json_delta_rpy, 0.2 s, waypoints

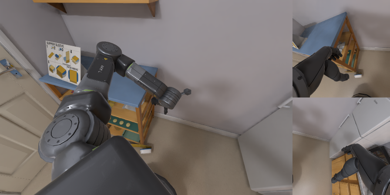R 341 -370 1179, 0 0 -100, 100 0 0, 96, tips 15 -12 123, 21 106 124, 4 106 125, -13 107 122, -28 104 102. L 393 290 914, 9 -5 -99, -38 -92 1, 68, tips 15 -6 125, 21 -88 125, 4 -89 125, -13 -89 122, -28 -91 109. Base. Head 47 45. Camera 57 59 1412, 47 52 -72, 73 -68 -2

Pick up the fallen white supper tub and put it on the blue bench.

{"right": {"position": {"x": 0.1, "y": 0.0, "z": -0.1}, "thumb": {"thumb_x": 0.0, "thumb_y": 0.1, "thumb_z": 0.0}}, "left": {"position": {"x": -4.6, "y": -75.5, "z": -39.3}, "rotation": {"roll": -20.6, "pitch": 4.3, "yaw": 9.8}, "thumb": {"thumb_x": 0.1, "thumb_y": 0.2, "thumb_z": 0.0}, "index": {"index_x": 0.0, "index_y": 0.2, "index_z": 0.0}, "ring": {"ring_x": 0.0, "ring_y": -0.2, "ring_z": 0.0}, "little": {"little_x": -0.1, "little_y": -0.5, "little_z": -0.2}}, "base": {"forward": -0.1, "left": 0.1, "turn_left": 0.0}, "head": {"pan": -0.1, "tilt": 0.0}}
